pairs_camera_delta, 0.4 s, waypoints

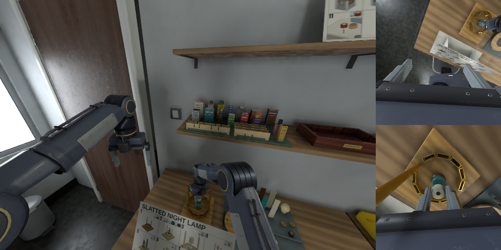R 67 447 765, 0 91 41, 89 -19 42, 29. L -210 144 483, 0 91 41, 100 -2 5, 110. Base. Camera 1591, 0 -91 -41

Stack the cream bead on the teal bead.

R: position x=+0 y=+7 z=+3 grip=-9 | L: position x=+0 y=+0 z=+0 rotation rx=+0.1 ry=+0.0 rz=+0.0 | base forward=+0 left=+0 turn_left=+0.0
